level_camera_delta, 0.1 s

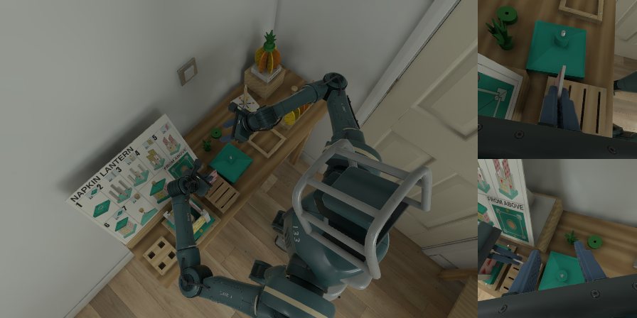R -47 991 526, -66 74 12, 18 0 98, 50. L -113 1137 398, 41 79 46, 75 0 -67, 3. Base. Camera 1247, 0 92 39, 100 -1 0

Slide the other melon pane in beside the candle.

L499493500500500500497 B500500500
